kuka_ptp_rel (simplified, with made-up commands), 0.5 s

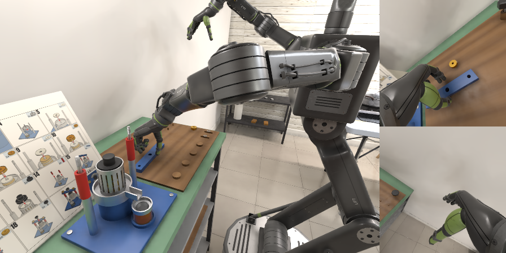R joints 119 43 -85 87 -96 89 -137, 547 -221 415, 0 0 -100, 100 0 0, 96, tips 15 -12 123, 21 106 124, 4 106 125, -13 107 122, -28 104 102. L joints 92 55 -117 100 48 -47 73, 543 286 39, -1 0 -100, -100 -8 1, 46, tips 15 -16 125, 23 -78 126, 6 -77 125, -10 -40 66, -21 -39 59. Torso joints 455. Base. Camera 193 816 416, 32 -85 -41, -93 -37 4

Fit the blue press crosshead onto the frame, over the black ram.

R: PTP_REL {A1 0.02, A2 0.04, A3 0.01, A4 0.07, A5 0.01, A6 0.02, A7 0.03}
L: PTP_REL {A1 -1.82, A2 -0.40, A3 0.12, A4 -0.86, A5 -1.79, A6 0.91, A7 1.16}
L: GRIP(28.8)
L: SET_thumb({thumb_x 0.2, thumb_y -7.1, thumb_z 0.1})
L: SET_index({index_x 0.0, index_y 9.8, index_z 0.1})
L: SET_middle({middle_x 0.0, middle_y 8.1, middle_z 0.0})
